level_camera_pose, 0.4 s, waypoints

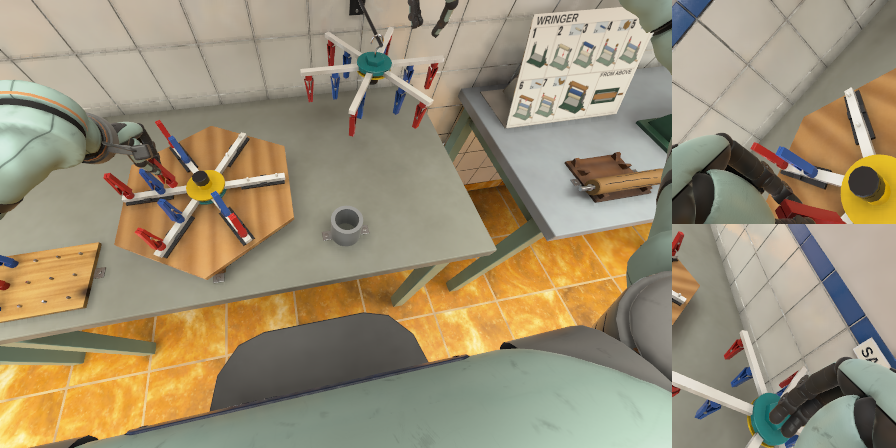R 158 235 512, 0 100 0, -71 0 70, 26, tips 13 20 105, 18 59 105, 3 59 105. L -324 385 327, -1 100 1, 20 1 -98, 1, tips 16 -29 105, 15 -48 105, 6 -37 53. Base. Camera 587, 2 88 48, 100 -2 0
R539559378500600500429500570026t500500500i500500500m500500500 L419596332499600501520501402001t500500500i500500500m500500500 B500500500

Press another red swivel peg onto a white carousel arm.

R540559378500600500429500570026 L455597344500600502520502402000t502486495i501513494
